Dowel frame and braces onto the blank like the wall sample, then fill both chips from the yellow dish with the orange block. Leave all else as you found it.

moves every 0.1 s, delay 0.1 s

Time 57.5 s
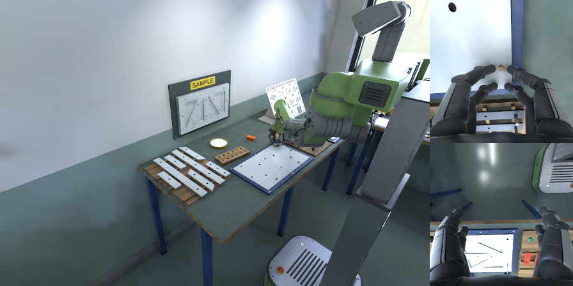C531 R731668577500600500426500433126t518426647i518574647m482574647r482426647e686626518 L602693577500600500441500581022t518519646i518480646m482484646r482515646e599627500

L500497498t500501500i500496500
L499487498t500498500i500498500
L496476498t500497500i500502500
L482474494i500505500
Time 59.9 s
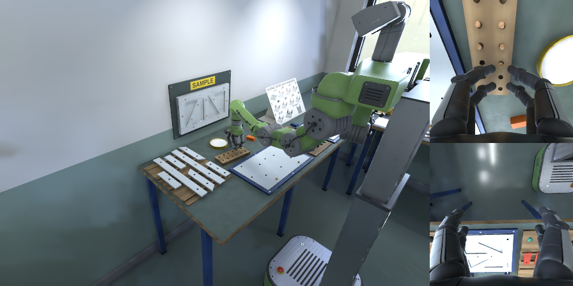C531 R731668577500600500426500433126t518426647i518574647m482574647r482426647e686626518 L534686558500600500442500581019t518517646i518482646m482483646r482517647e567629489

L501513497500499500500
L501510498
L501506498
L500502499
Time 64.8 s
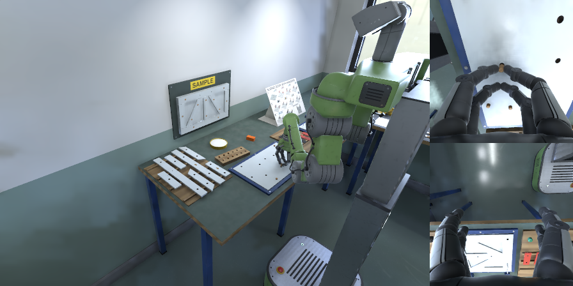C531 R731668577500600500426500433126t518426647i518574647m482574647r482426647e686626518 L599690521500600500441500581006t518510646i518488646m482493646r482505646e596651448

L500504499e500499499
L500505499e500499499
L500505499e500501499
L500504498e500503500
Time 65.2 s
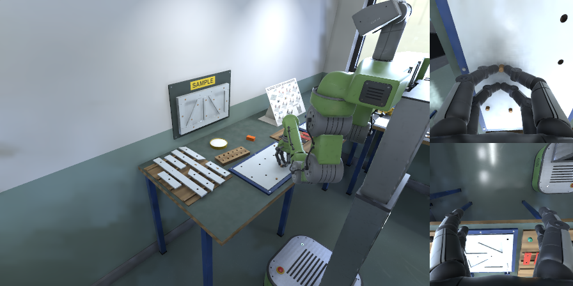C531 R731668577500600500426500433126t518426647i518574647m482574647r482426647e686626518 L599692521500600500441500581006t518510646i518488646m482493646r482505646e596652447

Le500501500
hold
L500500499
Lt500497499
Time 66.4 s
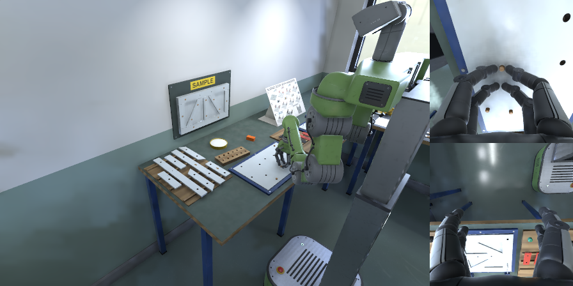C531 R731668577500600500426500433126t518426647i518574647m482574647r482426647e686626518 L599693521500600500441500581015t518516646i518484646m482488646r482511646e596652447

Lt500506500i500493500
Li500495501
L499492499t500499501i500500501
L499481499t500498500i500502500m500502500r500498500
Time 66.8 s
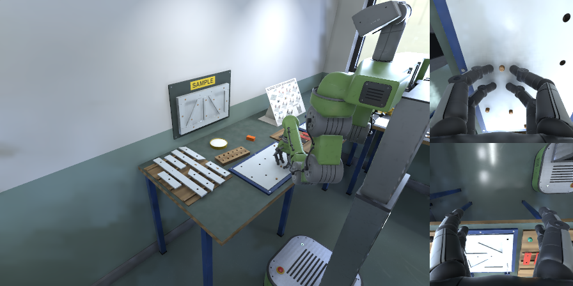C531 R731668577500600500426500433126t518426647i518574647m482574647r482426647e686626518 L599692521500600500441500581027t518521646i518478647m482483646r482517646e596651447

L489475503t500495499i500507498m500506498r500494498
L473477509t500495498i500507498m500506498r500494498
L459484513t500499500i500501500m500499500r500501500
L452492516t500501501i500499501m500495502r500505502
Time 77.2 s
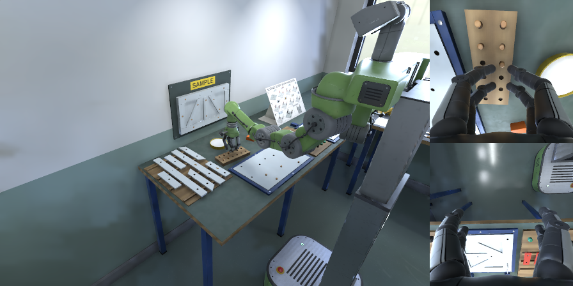C531 R731668577500600500426500433126t518426647i518574647m482574647r482426647e686626518 L527686553500600499442501581019t518517647i518482647m482483647r482517646e564630486

L500504499
L499509499
L499512499
L499511499501500501500
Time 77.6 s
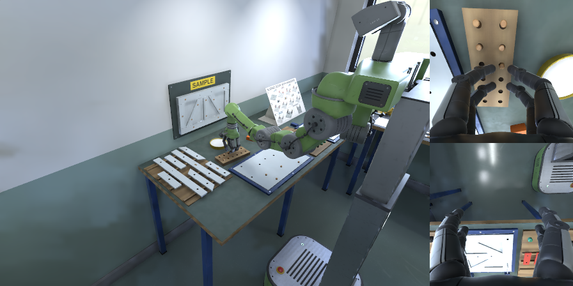C531 R731668577500600500426500433126t518426647i518574647m482574647r482426647e686626518 L527689553500600500442500581019t518517647i518482647m482483647r482517646e564631486

hold
L501502498
Le499489501
Lm500499500
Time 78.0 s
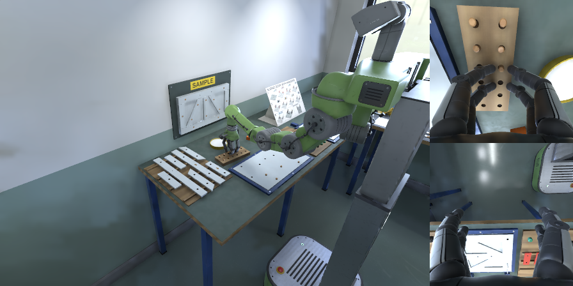C531 R731668577500600500426500433126t518426647i518574647m482574647r482426647e686626518 L527691553499600500442499581019t518517647i518482647m482483647r482517646e565632485

hold
Lt500497500i500503500m500502500r500498500
Lt500495500i500505500m500504500r500496500
Lt500495500i500505500m500505500
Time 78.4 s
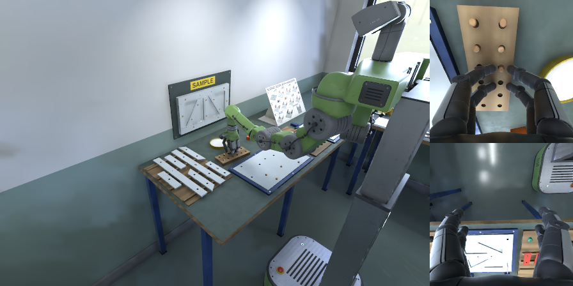C531 R731668577500600500426500433126t518426647i518574647m482574647r482426647e686626518 L527691553499600500442499581014t518515647i518484647m482485646r482516646e565631485

Lt500495500i500505500m500505500r500496500
Lt500495500i500505500m500505500r500496500
Lt500495500i500505500m500505500r500496500
Lt500501500i500501500m500505500r500496501
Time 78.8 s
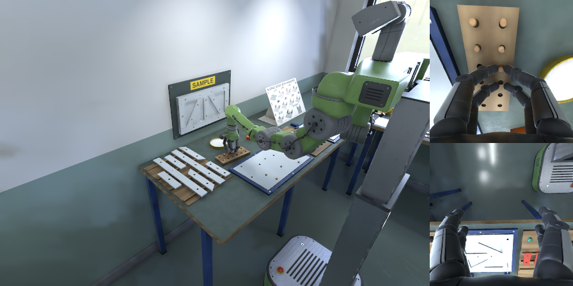C531 R731668577500600500426500433126t518426647i518574647m482574647r482426647e686626518 L527691553499600500442499581006t518510647i518487647m482490647r482511646e565631485

Lm500505500r500496500
Lt500501499m500504500r500495500
Lt500497499i500504499m500501499r500498499
Lt500493498i500509497m500506497r500494497
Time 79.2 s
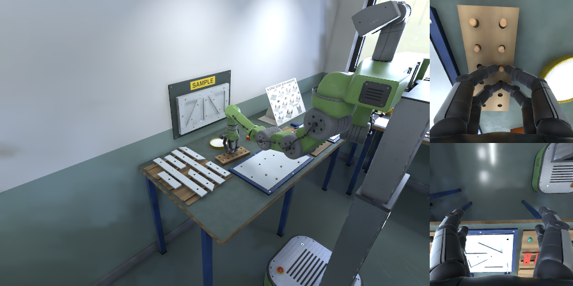C531 R731668577500600500426500433126t518426647i518574647m482574647r482426647e686626518 L527691553499600500442499581008t518511647i518488647m482494647r482508647e565631485

hold
L500498499
L500489499
L504480499
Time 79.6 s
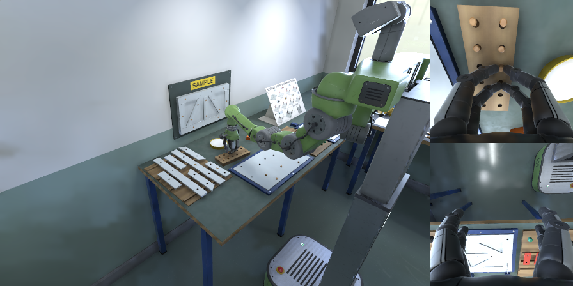C531 R731668577500600500426500433126t518426647i518574647m482574647r482426647e686626518 L527690553499600500442499581005t518510647i518488647m482495646r482507646e565631485

L519478498
L537482497
L549489497
L554495498
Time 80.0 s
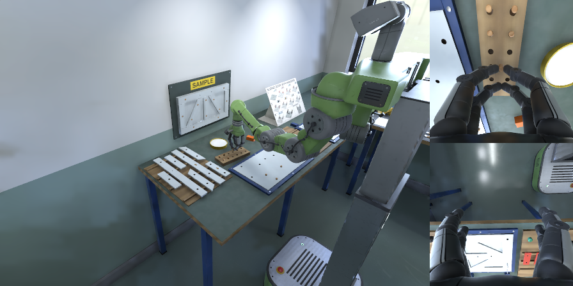C531 R731668577500600500426500433126t518426647i518574647m482574647r482426647e686626518 L539682553499600501442498581005t518510647i518488647m482495646r482507646e572633482

L556499498499500499500
L556499498
L555499497
L555499497
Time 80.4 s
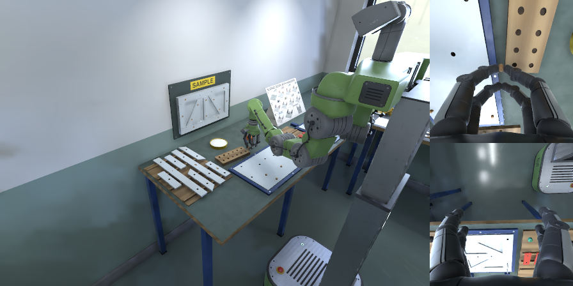C531 R731668577500600500426500433126t518426647i518574647m482574647r482426647e686626518 L562682552499600500442499581005t518510647i518488647m482495646r482507646e582637479

L555500497
L555502498
L553506498
L548510498
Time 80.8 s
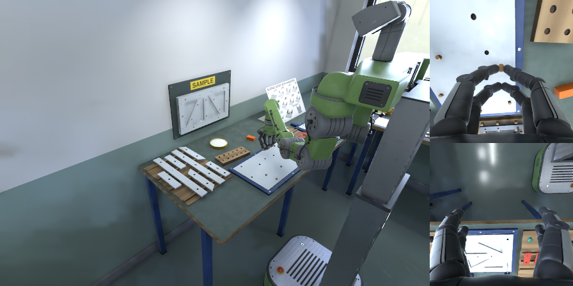C531 R731668577500600500426500433126t518426647i518574647m482574647r482426647e686626518 L585683551499600500442499581005t518510647i518488647m482495646r482507646e592640476

L535516498
L521519498500500499500
L509513498
hold
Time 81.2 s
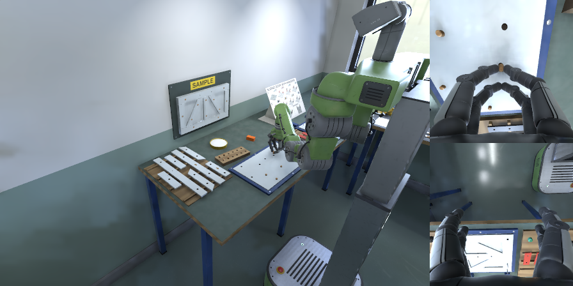C531 R731668577500600500426500433126t518426647i518574647m482574647r482426647e686626518 L595690550499600500441500581005t518510647i518488647m482495646r482507646e595643475

hold
hold
hold
L500500499
L500501499
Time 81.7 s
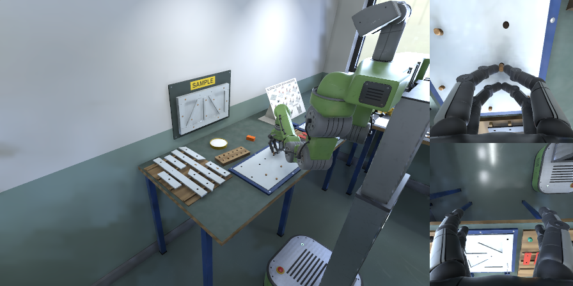C531 R731668577500600500426500433126t518426647i518574647m482574647r482426647e686626518 L595690550500600500442500581005t518510647i518488647m482495646r482507646e595643475

L500502500
L500503500
L500505499
L500505499
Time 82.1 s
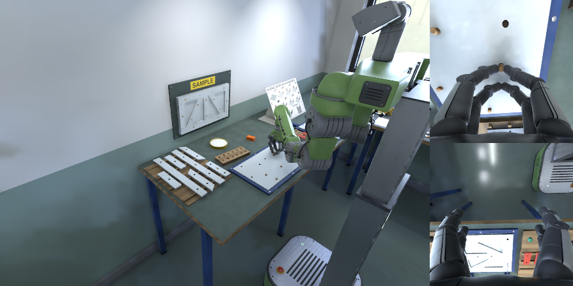C531 R731668577500600500426500433126t518426647i518574647m482574647r482426647e686626518 L595691551500600500442500581005t518510647i518488647m482495646r482507646e595644475

L500505498
L500503498
hold
hold
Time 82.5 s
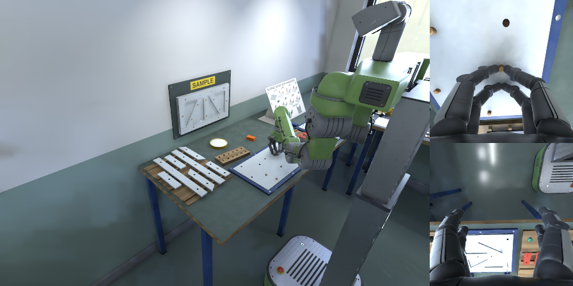C531 R731668577500600500426500433126t518426647i518574647m482574647r482426647e686626518 L595693551500600500442500581006t518510647i518488647m482494646r482508646e595645475

Lt500496498i500505498m500503498r500497498
Lt500499500i500501500m500501500r500499500
Lt500501500i500499500m500499500r500501500
Lt500502500i500498500m500498500r500501500
Lt500502500i500498500m500498500r500502500
Lt500503500i500497500m500497500r500503500
Lt500508500i500492500m500491500r500508500
Lt500508500i500491500m500491500
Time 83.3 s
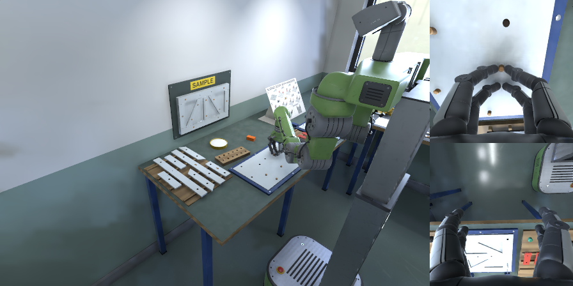C531 R731668577500600500426500433126t518426647i518574647m482574647r482426647e686626518 L595693551500600500442500581012t518514646i518485646m482490646r482512646e595645475

Lt500507500i500492500
Lt500504500
L500496499t500503500i500496500
L499485499t500501500i500499500m500501500
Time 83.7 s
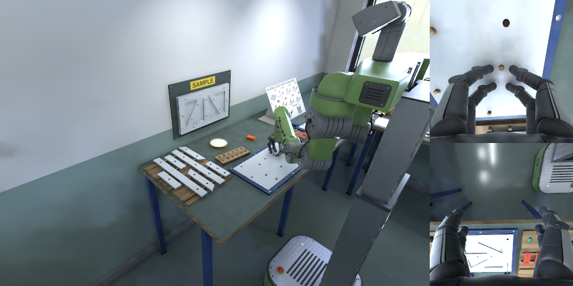C531 R731668577500600500426500433126t518426647i518574647m482574647r482426647e686626518 L595693551500600500442500581027t518521646i518478646m482483646r482516646e595645475

L494476498t500495499i500507499m500506499r500494499
L479475496t500500501i500499500m500499500r500501500
L464480493t500497501i500503501m500497501r500502501
L453489491t500498500i500502500m500501500r500499500
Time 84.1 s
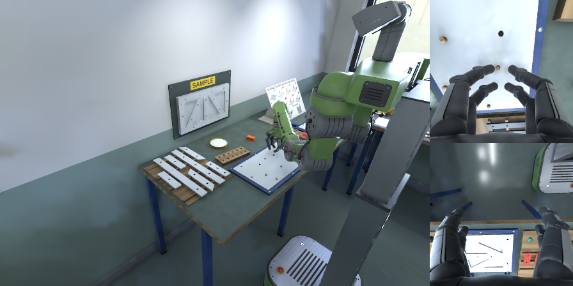C531 R732668577500600500426500433126t518426647i518574647m482574647r482426647e686626518 L587683550500600500442500581024t518519647i518479646m482484646r482516646e592641475

L449496490t500499500i500500501m500498501r500502501
L447499490t500499500i500502500
L447498490m500498500
L447498490m500499500r500501500
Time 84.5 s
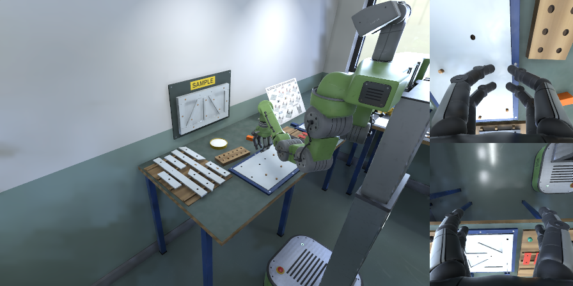C531 R731668577500600500426500433126t518426647i518574647m482574647r482426647e686626518 L566682546500600500442500581019t518517647i518482647m482483647r482517647e584639474

L448499490
L448499490
L448500490t500501500
L448502490
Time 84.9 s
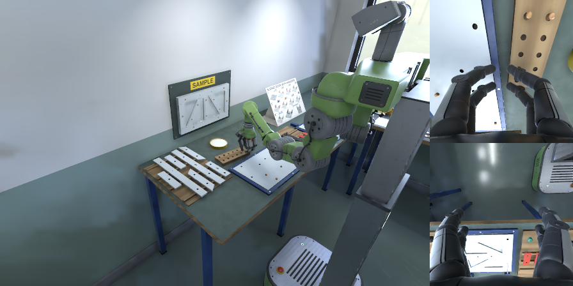C531 R731668577500600500426500433126t518426647i518574647m482574647r482426647e686626518 L544682543500600500442500581018t518517647i518482647m482483647r482517647e575637475

L451505490
L460508492
L472509494
L486505497
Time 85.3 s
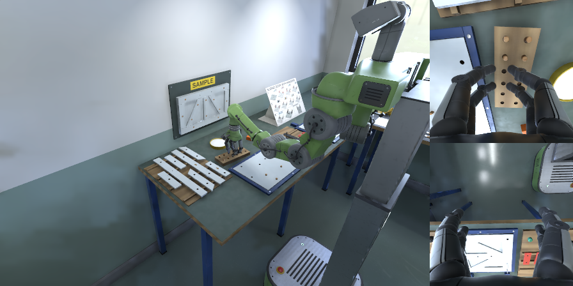C531 R731668577500600500426500433126t518426647i518574647m482574647r482426647e686626518 L527686540500600500442501581019t518518647i518482647m482483647r482517647e567636476

L496501498
hold
hold
hold
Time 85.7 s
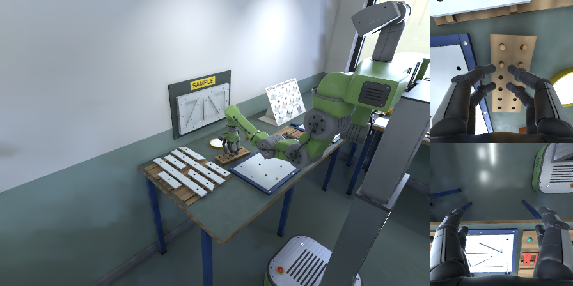C531 R731668577500600500426500433126t518426647i518574647m482574647r482426647e686626518 L526686540500600500442500581019t518518647i518482647m482483647r482517647e566636476

L500505499
L499510499
L500512499
L500510499500500500500
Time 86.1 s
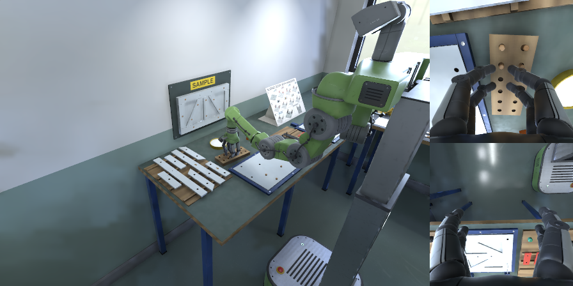C531 R731668577500600500426500433126t518426647i518574647m482574647r482426647e686626518 L526689540500600500442500581019t518518647i518482647m482483647r482517647e567637476

L500506499
hold
L500500498
hold
hold
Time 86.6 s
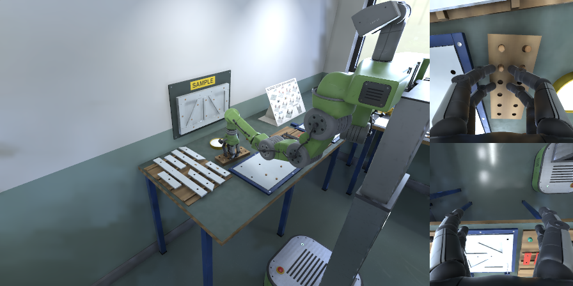C531 R731668577500600500426500433126t518426647i518574647m482574647r482426647e686626518 L526691540500600500442500581019t518518647i518482647m482483647r482517647e567638475

hold
L500500498t500494500i500505500m500505500r500495500
hold
L500500498t500494500i500505500m500505500r500495500
Lt500494500i500505500m500505500r500495500
Lt500494500i500505500m500505500r500495500
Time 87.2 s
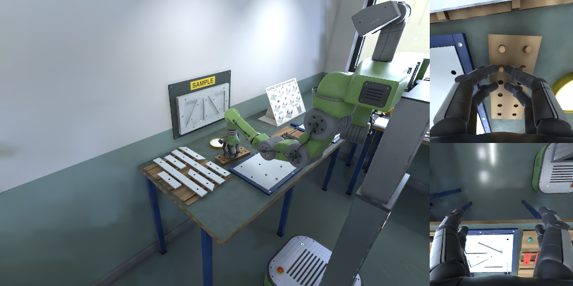C531 R731668577500600500426500433126t518426647i518574647m482574647r482426647e686626518 L526691540500600500442500581008t518511647i518487647m482488647r482512647e567638475

Lt500500499i500500499m500505500r500495500
Li500500499m500505500r500495500
Lt500496498i500504498m500502499r500498499
Lt500491498i500510497m500505497r500495497
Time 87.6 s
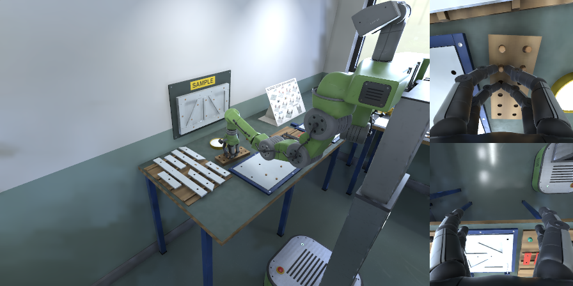C531 R731668577500600500426500433126t518426647i518574647m482574647r482426647e686626518 L526691540500600500442500581007t518511646i518487647m482493647r482507647e567638475

Lt500492498m500505497r500495497
hold
hold
L501494498
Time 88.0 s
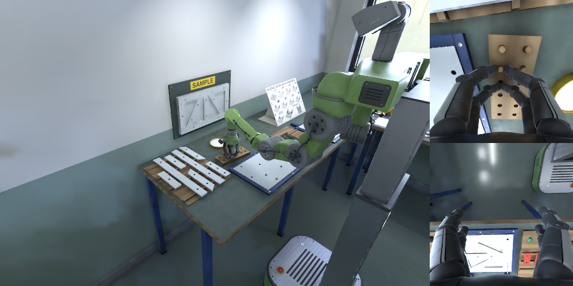C531 R731668577500600500426500433126t518426647i518574647m482574647r482426647e686626518 L526691540500600500442500581005t518509647i518488647m482494646r482506646e567638475

L501483497
L507476489t500495498i500508497
L518479473i500507498m500503499r500497499
L529487459i500508497
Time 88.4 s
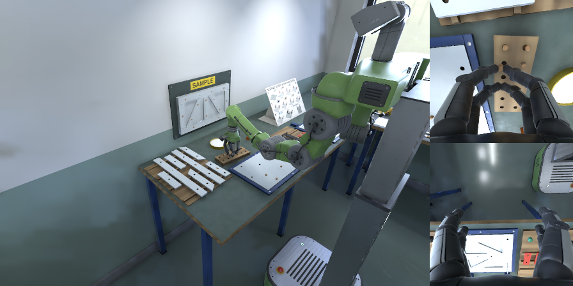C531 R731668577500600500426500433126t518426647i518574647m482574647r482426647e686626518 L529684535499600500442499581005t518509647i518487647m482494646r482506646e569638471

L534493453t500494498i500509497m500504498r500496498
L535498451
L534501451
L534504453
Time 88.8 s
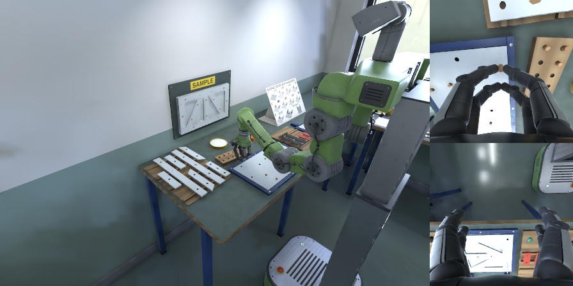C531 R731668577500600500426500433126t518426647i518574647m482574647r482426647e686626518 L543682516499600501442498581005t518509647i518487647m482494645r482506645e582643452

L533508454
L528514460
L519520472
L510519485
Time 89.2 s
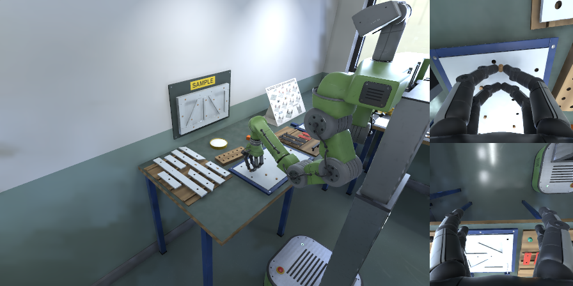C531 R732668577500600500426500433126t518426647i518574647m482574647r482426647e686626518 L554687500499600501442499581005t518509647i518487647m482494645r482506645e591647437

Li500508497m500503499e506492491
L500503498t500495498r500497499
hold
hold
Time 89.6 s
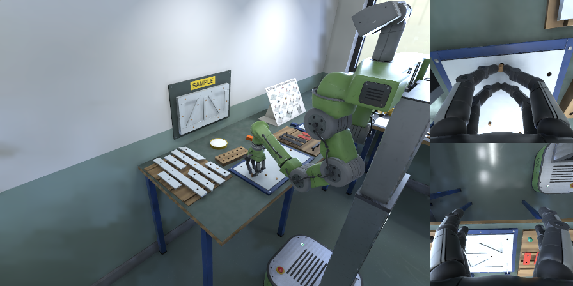C531 R731668577500600500426500433126t518426647i518574647m482574647r482426647e686626518 L555690499500600500442500581005t518509647i518487647m482493646r482507646e592648435

L500500499
L499501501
L499503501
L499505500
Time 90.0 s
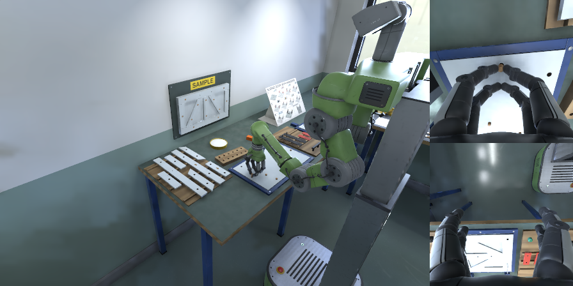C531 R731668577500600500426500433126t518426647i518574647m482574647r482426647e686626518 L554690500500600500442500581005t518509647i518487647m482493646r482507646e592648436

L500506499
L500506499
L500505499
hold
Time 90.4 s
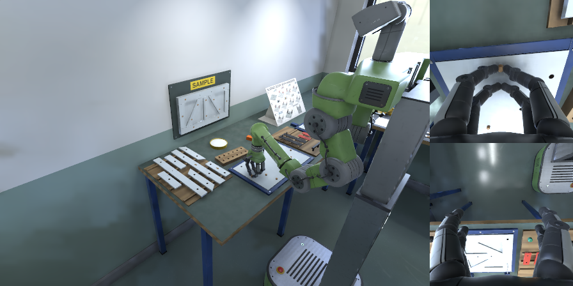C531 R731668577500600500426500433126t518426647i518574647m482574647r482426647e686626518 L554693500500600500442500581005t518509647i518487647m482493646r482507646e592649435

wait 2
Lt500498499i500504499m500501499r500499499
Lt500501500i500501500m500501500r500499500
Li500499500m500499500r500501500
Lt500501500i500498500m500498500r500502500
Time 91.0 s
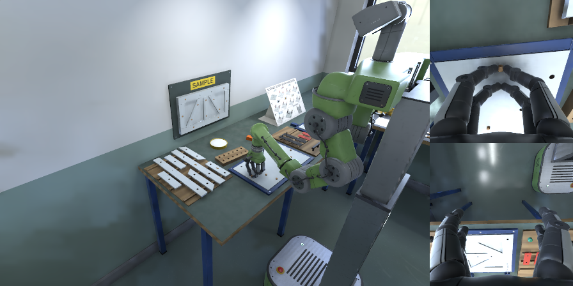C531 R731668577500600500426500433126t518426647i518574647m482574647r482426647e686626518 L555693500500600500442500581007t518510647i518487647m482493646r482507646e592649435

Lt500502500i500497500m500497500r500503500
Lt500503500i500496500m500497500r500503500
Lt500509500i500492500m500492501r500508501
Lt500510500i500492500
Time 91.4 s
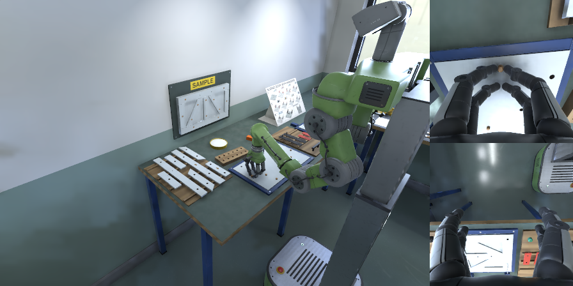C531 R731668577500600500426500433126t518426647i518574647m482574647r482426647e686626518 L555693500500600500442500581011t518512647i518485647m482490646r482510646e592649435

Lt500509500i500492500
Lm500497500r500503500
L500494499m500497500r500503500
L499483499t500498500i500503500
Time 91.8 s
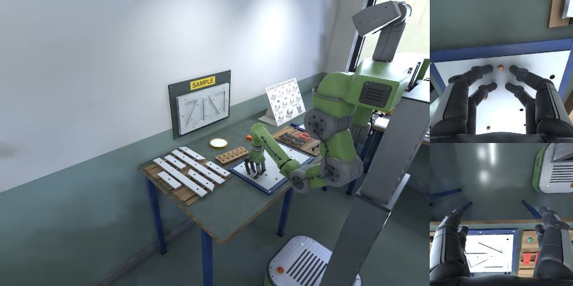C531 R731668577500600500426500433126t518426647i518574647m482574647r482426647e686626518 L555693500500600500442500581028t518522647i518477646m482484646r482516646e592649435

L494475508t500496500m500499500r500501500
L484476521i500505500
L476483533t500498499i500502499m500503499r500497499
L470491540t500496498i500506498m500507498r500493498
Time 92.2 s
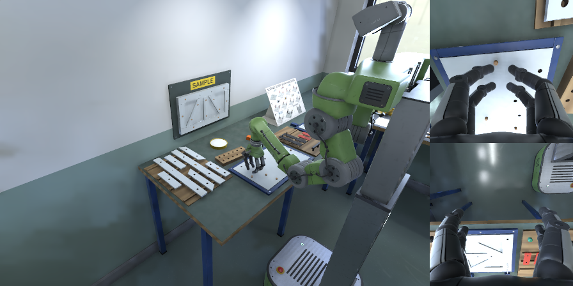C531 R732668577500600500426500433126t518426647i518574647m482574647r482426647e686626518 L551684505500600500442500581021t518518647i518481646m482482646r482518646e587644445

L468497542t500499500i500502500m500500501r500500501
L467498542t500501501m500497501r500502501
L468498542
Re500501500 L468499543m500498500r500502500e474479539
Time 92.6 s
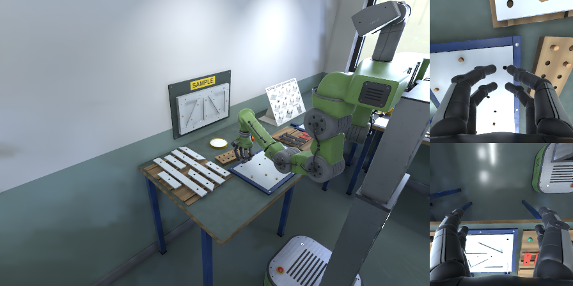C531 R731668577500600500426500433126t518426647i518574647m482574647r482426647e686626518 L538683523501600498442502581018t518517646i518483646m482483647r482516647e575639463

L468501542
L469502542
L472506537
L477508530
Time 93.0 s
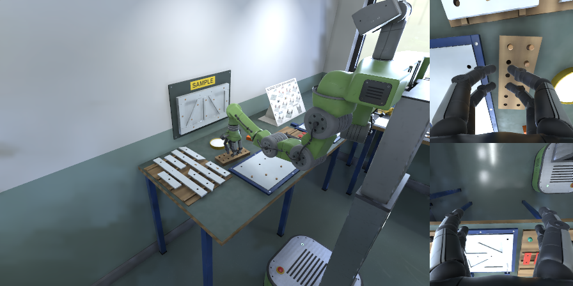C531 R731668577500600500426500433126t518426647i518574647m482574647r482426647e686626518 L525683541501600498442502581018t518518647i518483646m482482647r482518647e564630479

L485508519
L494504508
L499501501
hold
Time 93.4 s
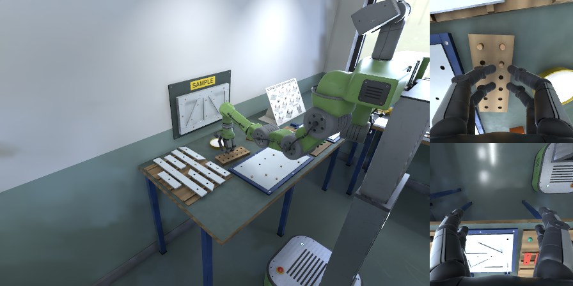C531 R731668577500600500426500433126t518426647i518574647m482574647r482426647e686626518 L520686548500600499442501581018t518518647i518483646m482482647r482518647e561627483

hold
L500505498e500509500
L500511497e501511499
L500513497501500500500e501509499
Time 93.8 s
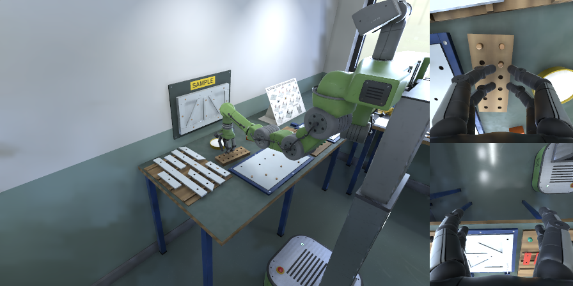C531 R731668577500600500426500433126t518426647i518574647m482574647r482426647e686627518 L520688548500600500442500581018t518518647i518483646m482482647r482518647e562630483

L500509499
L501506498
hold
L500500498
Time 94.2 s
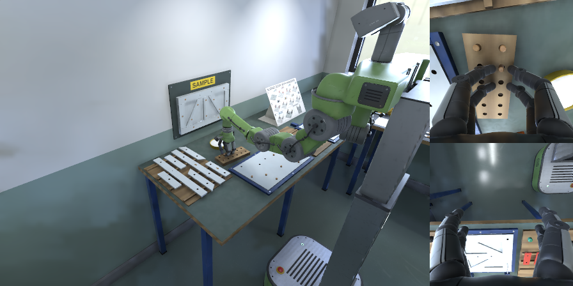C531 R731668577500600500426500433126t518426647i518574647m482574647r482426647e686626518 L520691548500600501442499581018t518518647i518483646m482482646r482518646e562631482

hold
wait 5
L500500498t500495500i500504500m500504500r500495500
hold
Lt500495500i500504500m500504500r500495500
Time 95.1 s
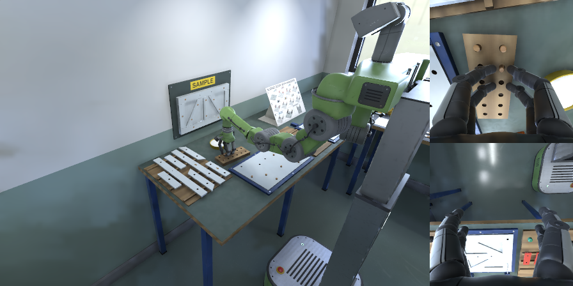C531 R731668577500600500426500433126t518426647i518574647m482574647r482426647e686626518 L520691548500600501442499581012t518514647i518485646m482485646r482514647e562631482

Lt500495500i500504500m500504500r500495500
Lt500495500i500504500m500504500r500495500
Lt500495500i500504500m500504500r500495500
Lt500500499i500499500m500505500r500495500
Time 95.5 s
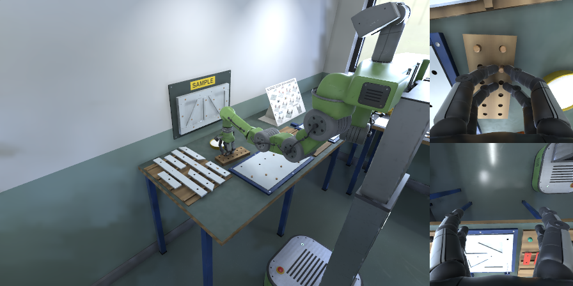C531 R731668577500600500426500433126t518426647i518574647m482574647r482426647e686626518 L520691548500600501442499581006t518510647i518488647m482489646r482509647e562631482

Lt500501499m500505500r500495500
Lm500505500
Lt500496499i500504499m500502499r500498499
Lt500494498i500508497m500506497r500494496
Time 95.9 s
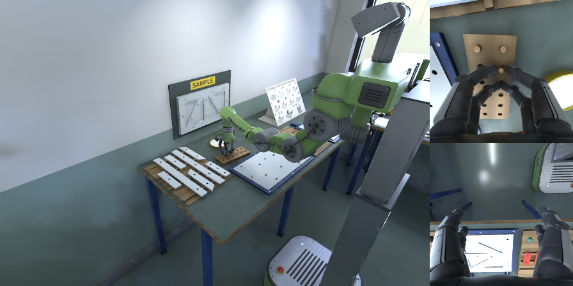C531 R731668577500600500426500433126t518426647i518574647m482574647r482426647e686626518 L520691548500600501442499581008t518511646i518487647m482493647r482506647e562631482

hold
Lt500495498r500494497
hold
L501494499i500505498m500504498r500495498
